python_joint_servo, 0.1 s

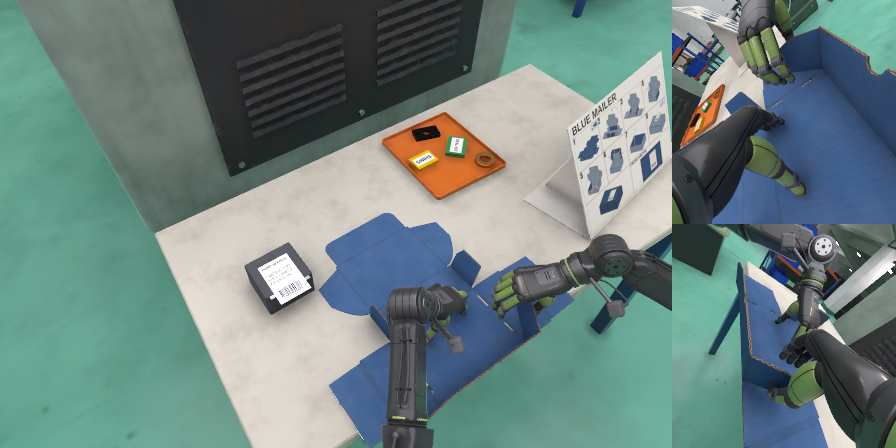R joints 40 42 -32 106 79 -67 -23, 490 -129 48, 12 23 -97, 45 85 25, 47, tips 16 15 125, 21 77 125, 4 77 125, -12 77 122, -27 79 109. L joints 62 12 -48 66 75 -78 -45, 560 -4 14, 2 -2 -100, -12 99 -3, 96, tips 14 11 123, 21 -103 125, 4 -108 124, -13 -107 122, -28 -105 102. Torso joints 314. Base. Camera 223 414 989, 57 -29 -77, -52 -85 -6
right.servo_j([0.706, 0.732, -0.566, 1.846, 1.376, -1.166, -0.407])
right.gripper.move(0.047)
right.move_thumb(0.016, 0.015, 0.125)
right.move_index(0.021, 0.077, 0.125)
right.move_middle(0.004, 0.077, 0.125)
right.move_ring(-0.012, 0.077, 0.122)
right.move_little(-0.027, 0.079, 0.109)
left.servo_j([1.081, 0.206, -0.843, 1.153, 1.313, -1.360, -0.783])
left.gripper.move(0.096)
left.move_thumb(0.014, 0.011, 0.123)
left.move_index(0.021, -0.103, 0.125)
left.move_middle(0.004, -0.108, 0.124)
left.move_ring(-0.013, -0.107, 0.122)
left.move_little(-0.028, -0.105, 0.102)
torso.move(0.314)
base.move(0.000, 0.000, 0.000)

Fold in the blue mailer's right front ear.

right.servo_j([0.794, 0.630, -0.625, 1.744, 1.435, -1.231, -0.537])
right.gripper.move(0.045)
right.move_thumb(0.014, 0.017, 0.124)
right.move_ring(-0.012, 0.078, 0.122)
left.servo_j([1.071, 0.205, -0.853, 1.137, 1.306, -1.359, -0.788])
left.move_thumb(0.015, 0.011, 0.123)
left.move_index(0.021, -0.104, 0.125)
left.move_middle(0.004, -0.106, 0.125)
left.move_ring(-0.012, -0.107, 0.122)
